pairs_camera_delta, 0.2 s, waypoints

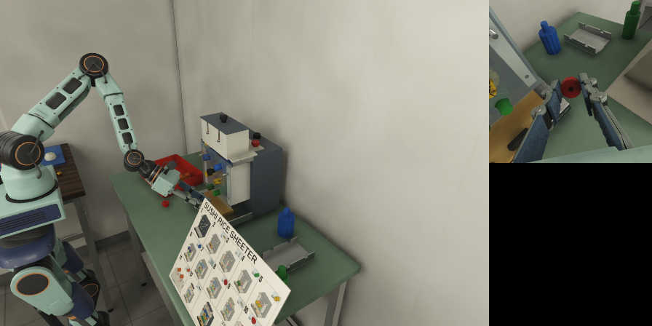R -148 142 1144, 82 53 19, -8 44 -89, 30. Base. Camera 841, 0 -88 -48

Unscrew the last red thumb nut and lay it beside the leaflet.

position x=-20 y=+41 z=-12 rotation rx=+5.6 ry=+5.4 rz=+18.3 grip=-6 | base forward=+0 left=+1 turn_left=+0.0
